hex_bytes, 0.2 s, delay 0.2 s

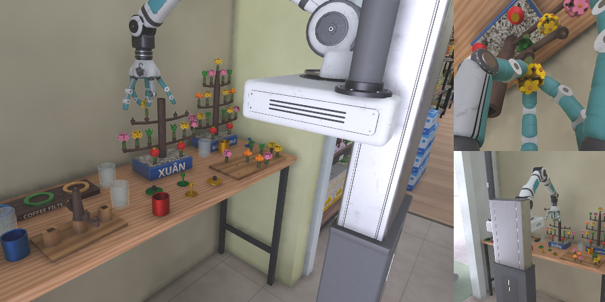R -279 221 1065, 0 100 0, -66 0 75, 22, tips 0 -17 144, 89 -29 145, 12 16 145, -12 17 145, -94 -31 143. Base. Camera 500, 2 34 94, 100 -5 0

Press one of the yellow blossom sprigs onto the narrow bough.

8037F6834800800800F3B800800800800800800800800800800800800800800800800800800
